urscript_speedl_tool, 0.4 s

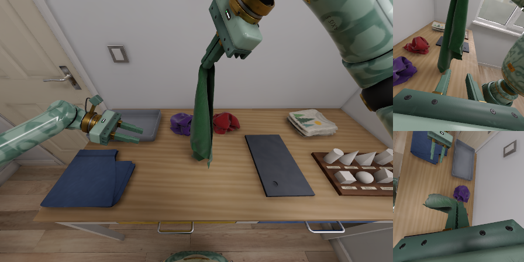R 27 119 351, -43 81 39, -29 -54 79, 2. L -205 349 318, 91 42 -1, 0 -1 -100, 35. Base. Head 0 46. Camera 598, 0 72 70, 100 0 0

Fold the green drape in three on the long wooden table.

speedl(in_tool([0.002, 0.008, -0.008, 0.00, 0.00, -0.66]), a=5) # right
rq_move(255) # right
speedl(in_tool([0.000, 0.000, 0.000, 0.00, 0.00, 0.00]), a=5) # left
rq_move(173) # left
set_base([0.000, 0.000, 0.000])
set_head([0.00, 0.00])
